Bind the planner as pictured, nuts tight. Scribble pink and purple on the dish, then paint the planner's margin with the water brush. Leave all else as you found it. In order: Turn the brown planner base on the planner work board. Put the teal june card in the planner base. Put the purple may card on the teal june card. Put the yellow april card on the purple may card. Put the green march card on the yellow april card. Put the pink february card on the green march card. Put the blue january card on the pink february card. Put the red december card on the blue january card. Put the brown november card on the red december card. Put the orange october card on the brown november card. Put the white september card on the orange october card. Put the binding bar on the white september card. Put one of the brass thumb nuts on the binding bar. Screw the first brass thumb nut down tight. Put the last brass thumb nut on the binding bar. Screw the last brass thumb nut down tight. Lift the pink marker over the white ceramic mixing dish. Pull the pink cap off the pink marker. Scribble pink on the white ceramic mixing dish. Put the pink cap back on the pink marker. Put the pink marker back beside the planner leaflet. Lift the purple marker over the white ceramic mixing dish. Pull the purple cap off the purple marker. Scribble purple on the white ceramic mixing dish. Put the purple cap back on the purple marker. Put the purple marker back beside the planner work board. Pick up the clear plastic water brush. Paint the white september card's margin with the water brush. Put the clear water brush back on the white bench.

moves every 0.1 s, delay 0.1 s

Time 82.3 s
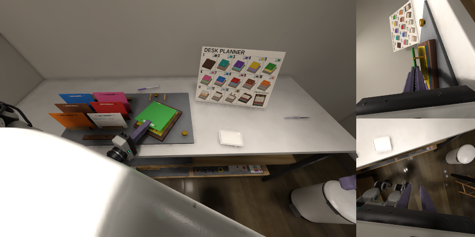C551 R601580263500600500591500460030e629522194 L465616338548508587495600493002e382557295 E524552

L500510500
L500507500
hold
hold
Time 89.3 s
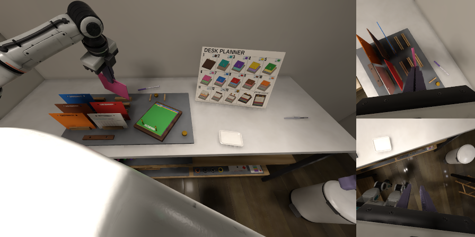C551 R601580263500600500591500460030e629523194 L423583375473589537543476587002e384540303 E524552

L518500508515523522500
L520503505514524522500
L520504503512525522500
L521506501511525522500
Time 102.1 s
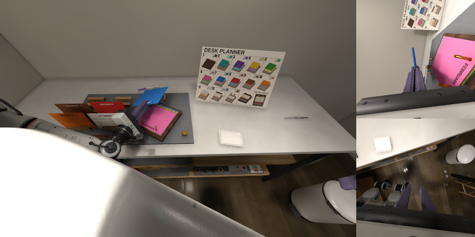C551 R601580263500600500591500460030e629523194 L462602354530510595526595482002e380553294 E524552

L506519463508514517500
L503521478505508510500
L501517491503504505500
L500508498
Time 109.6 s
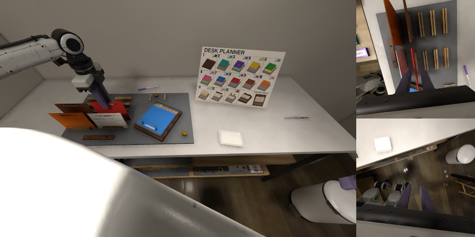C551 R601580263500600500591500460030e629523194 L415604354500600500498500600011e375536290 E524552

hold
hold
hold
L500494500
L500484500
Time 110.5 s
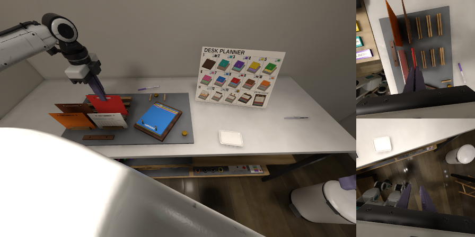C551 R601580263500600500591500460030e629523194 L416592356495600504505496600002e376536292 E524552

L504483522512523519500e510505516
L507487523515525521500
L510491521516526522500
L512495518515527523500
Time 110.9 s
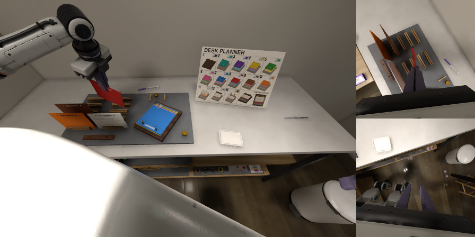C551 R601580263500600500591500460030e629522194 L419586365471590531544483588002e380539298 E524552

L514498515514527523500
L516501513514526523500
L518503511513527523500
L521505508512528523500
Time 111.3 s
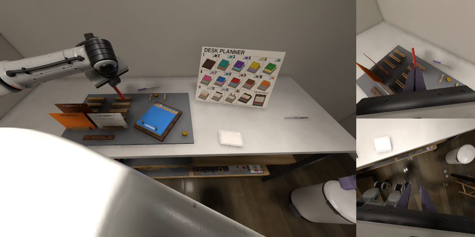C551 R601580263500600500591500460030e629522194 L425586371462571559577489563002e382541300 E524552

L523506506510528523500
L525507504509528523500
L526509501508527525500
L526509498508525527500
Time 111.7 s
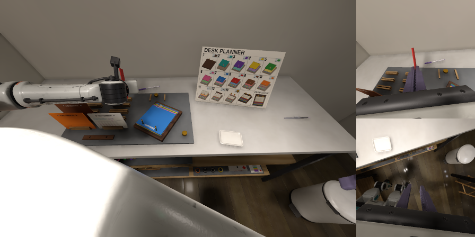C551 R601580263500600500591500460030e629522194 L435589373471547583596515525002e382545300 E524552

L527509495509523528500
L528510491509521529500
L528511486509521529500e507512504
L528511480508522529500
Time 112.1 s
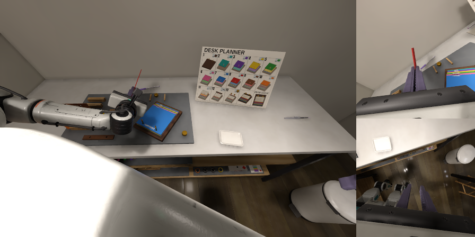C551 R601580263500600500591500460030e629522194 L449595368489524597580559494002e386553301 E524552

L527511474508523529500
L525513469508524528500
L522515465509524527500
L518516462510524527500
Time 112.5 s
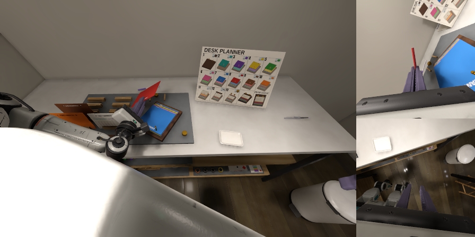C551 R601580263500600500591500460030e629522194 L459600357514513598547586482002e385555299 E524552

L514516462511524527500
L510517465511522525500
L506519472509518520500
L503521483505511512500
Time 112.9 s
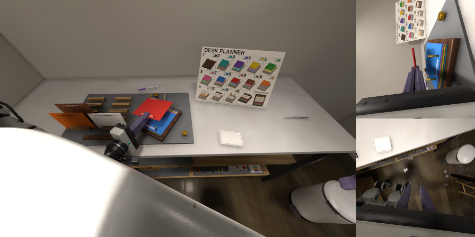C551 R601580263500600500591500460030e629523194 L465609340544509589501599490002e380553294 E524552

L501517493502505506500
L501508498
L500502500
hold
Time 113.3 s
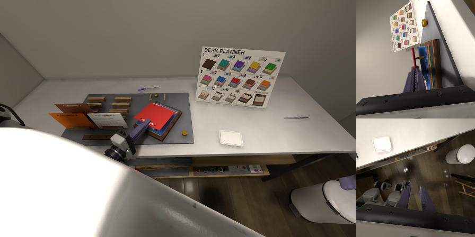C551 R601580263500600500591500460030e629522194 L465613338548510587495599491002e380555294 E524552

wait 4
L500500501
L501502501
L501503500
L500504500
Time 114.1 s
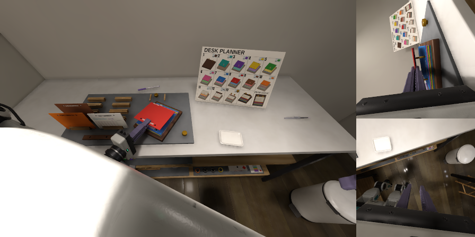C551 R601580263500600500591500460030e629522194 L465614338548510587495600491002e381555294 E524552

L500505500
L500504500
L500502500
hold
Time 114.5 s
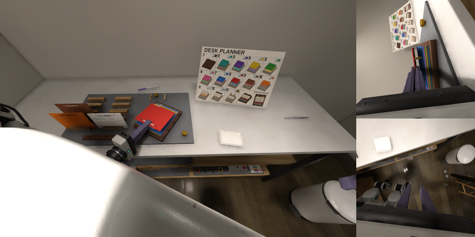C551 R601580263500600500591500460030e629522194 L465616338548510587495600491002e381556294 E524552

hold
L500506500
L500510500e506507504
L500507500e505504505
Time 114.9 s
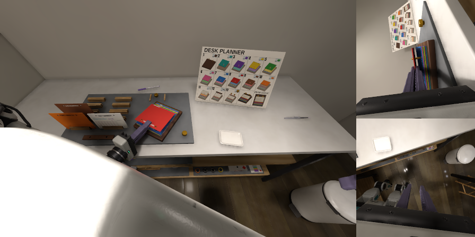C551 R601580263500600500591500460030e629522194 L465618338548510587495600491002e383558295 E524552

hold
hold
hold
L500499500
L500498500500500500511
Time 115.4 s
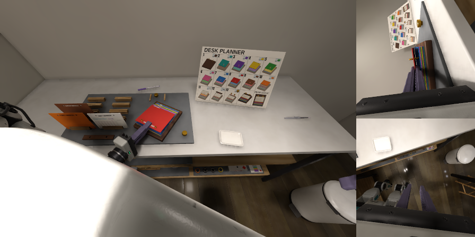C551 R601580263500600500591500460030e629522194 L465618338548510587495599491002e383558296 E524552

L500498500
hold
hold
hold
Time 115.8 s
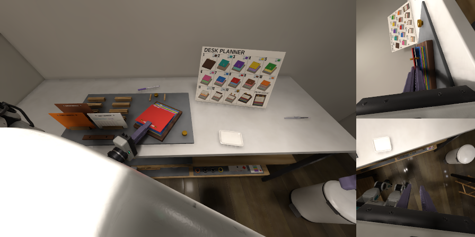C551 R601580263500600500591500460030e629522194 L465618338548510587495599491007e383558296 E524552

hold
L499500498
L493499487
L487496478500499499500
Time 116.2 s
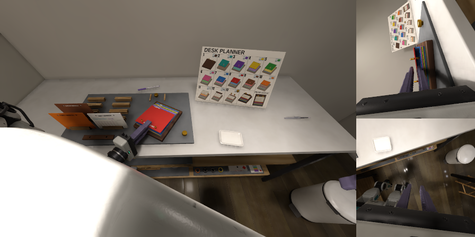C551 R601580263500600500591500460030e629522194 L465618338548510587495599491013e383558296 E524552

L484485482500496494500
L482474494500492489514
L479468510499486482500
L477466524499481475500
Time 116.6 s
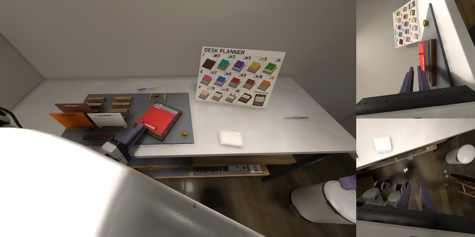C551 R601580263500600500591500460030e629522194 L458611331543507590504599491013e380555292 E524552

L476471533498478473500
L475478537497477473500
L474484539496477473500
L472488539495478473500
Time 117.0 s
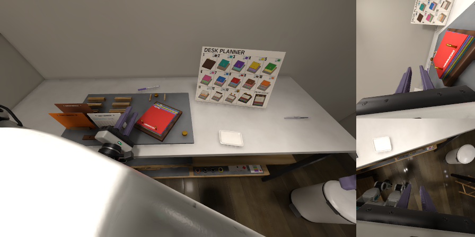C551 R601580263500600500591500460030e629522194 L448599344513499599545589495027e380555293 E524552

L470491537494479473500
L469494534493479472500
L467495529493480472500
L465496525492481472500
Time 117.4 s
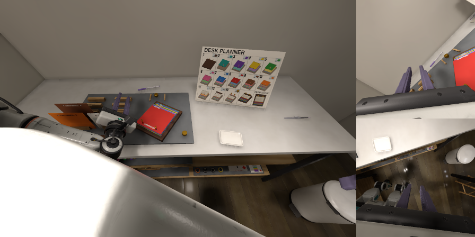C551 R601580263500600500591500460030e629522194 L433594362478511597580559511027e380550295 E524552

L464496521491482472500
L464496516491483472500
L463496511492481473500
L462495507492479475500
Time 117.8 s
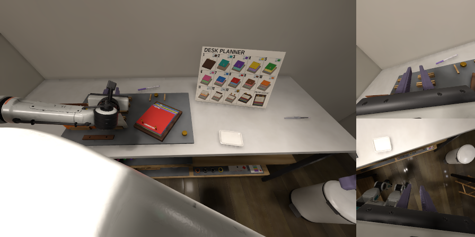C551 R601580263500600500591500460030e629522194 L416592371463536585592523531027e375539290 E524552

L462496502492477477500
L462496498492476477500
L463497494491475477500
L465497491490475477500
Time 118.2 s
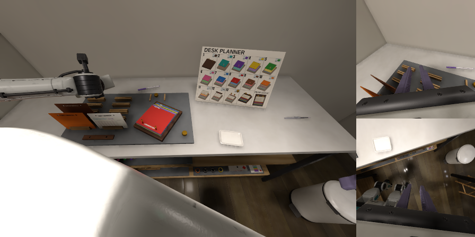C551 R601580263500600500591500460030e629522194 L399590372453561564579496561027e372532284 E524552

L468499488489476477500
L470500486488477477500
L473502483487477476500e496498492
L476504480487476476500e497502494
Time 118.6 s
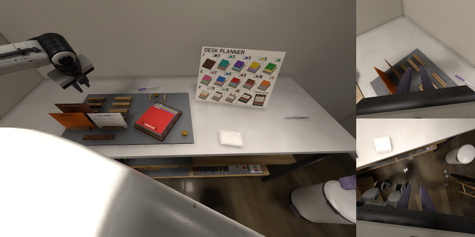C551 R601580263500600500591500460030e629522194 L387589367459583539552486584027e370530280 E524552

L479509478487477476500
L481514477486478476500
L485518479488480480500
L490523483491484485500
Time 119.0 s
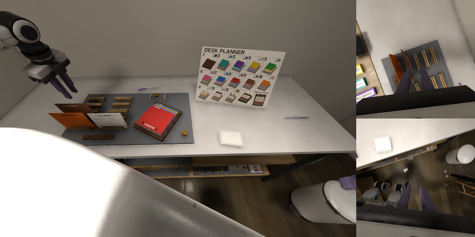C551 R601580263500600500591500460030e629523194 L376594357489599507509494599027e369530278 E524552

L495527489495491491500
L498526495
L499516499
hold
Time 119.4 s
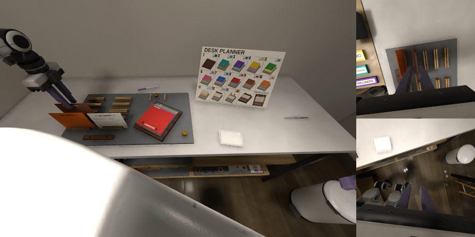C551 R601580263500600500591500460030e629522194 L374604353500600500498500600027e369530278 E524552

hold
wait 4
L500500500500500500473
hold
hold
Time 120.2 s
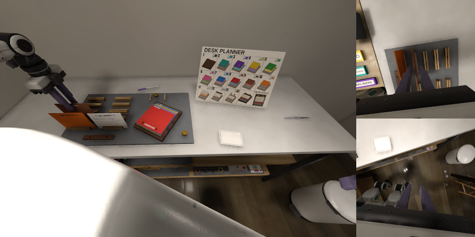C551 R601580263500600500591500460030e629522194 L374605353500600500498500600027e369530278 E524552

hold
hold
hold
L500494500
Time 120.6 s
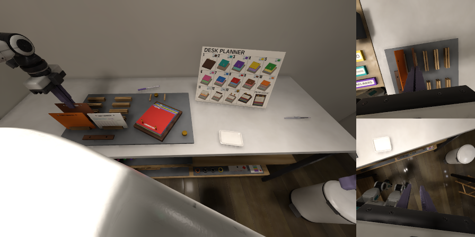C551 R601580263500600500591500460030e629522194 L374605353500600500498500600002e369530278 E524552

L500485500
L501478501
L501477502501501502500
L504478506503507507500
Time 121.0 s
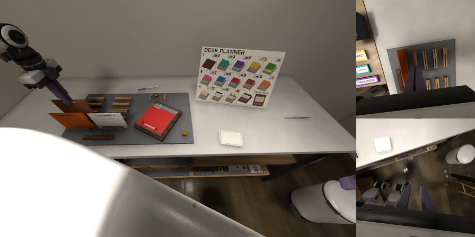C551 R601580263500600500591500460030e629522194 L375597353499600500499500600002e369530278 E524552

L510478511505514513500
L516481515508519519500
L520485518510522523500
L523489518510524524500
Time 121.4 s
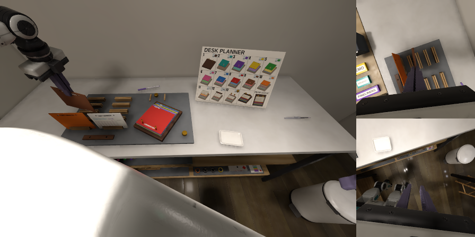C551 R601580263500600500591500460030e629522194 L379589358477597513522492597002e369530279 E524552

L526493517510525523500
L528496516510525523500
L530499514509526523500
L532502513508526522500
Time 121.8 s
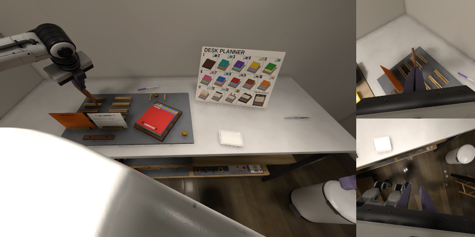C551 R601580263500600500591500460030e629522194 L391586365454579540560494580002e371531282 E524552

L535504511507527521500
L536505509506528521500
L536506507505528521500
L537507505504528521500
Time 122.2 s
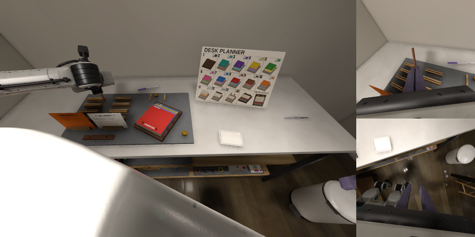C551 R601580263500600500591500460030e629522194 L409589370456556570589516544002e374536288 E524552

L538508503504526522500
L538509501504524524500
L538509498505523526500
L538508495506523526500e512517513
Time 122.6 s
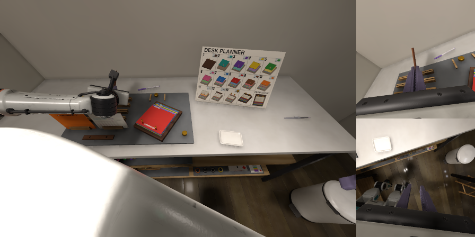C551 R601580263500600500591500460030e629522194 L426593370469537588587548511002e378544294 E524552

L539508491506523526500
L539508488506524525500
L538511484506524524500
L538511479507525524500
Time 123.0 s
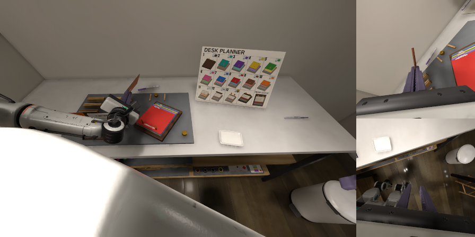C551 R601580263500600500591500460030e629522194 L443597365492520598562578489002e381550297 E524552

L537512474507526523500
L534512470507526523500
L530513466508525522500
L525515463509524521500
